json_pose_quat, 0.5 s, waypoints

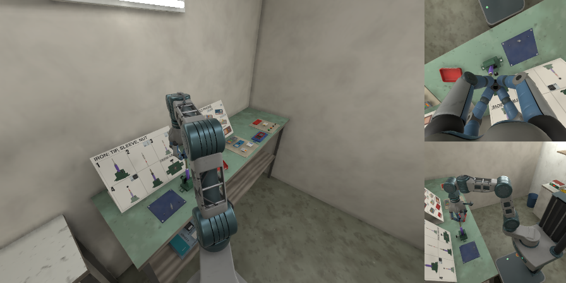R 520 -258 245, 0 0 -100, 92 38 0, 15, tips 0 -17 157, 18 0 158, 0 17 157, -16 0 157. Base. Camera 0 97 734, 56 -61 -56, -74 -68 0
{"arm": {"position": [0.520, -0.258, 0.245], "rotation": [0.001, 0.556, 0.831, 0.002], "gripper": 0.015, "thumb": [0.000, -0.017, 0.157], "index": [0.018, 0.000, 0.158], "middle": [0.000, 0.017, 0.157], "ring": [-0.016, 0.000, 0.157]}, "base": [0.000, 0.000, 0.000]}

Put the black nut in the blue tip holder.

{"arm": {"position": [0.484, -0.183, 0.166], "rotation": [-0.001, 0.446, 0.895, 0.002], "gripper": 0.000, "thumb": [0.000, -0.003, 0.150], "index": [-0.007, 0.000, 0.144], "middle": [0.002, -0.006, 0.144], "ring": [0.005, 0.000, 0.145]}}
